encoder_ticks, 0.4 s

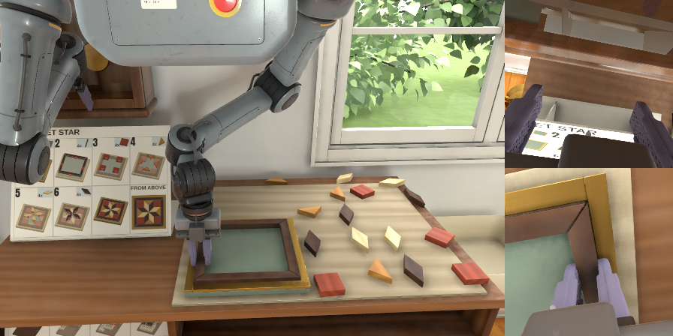R joints 40 -8 -129 98 -70 -53 25, 17 19 43, 0 0 -100, 0 100 0, 21. L joints -18 14 8 144 83 -105 -77, 336 381 323, 56 0 -83, 0 -100 0, 94. Torso joints 566. Base. Camera -678 -65 595, 90 -5 -42, -5 -100 0
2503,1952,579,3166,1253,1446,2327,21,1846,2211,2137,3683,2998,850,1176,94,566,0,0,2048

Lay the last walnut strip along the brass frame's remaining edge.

2502,1950,580,3164,1251,1447,2328,36,1846,2212,2137,3683,2998,850,1176,94,566,0,0,2048
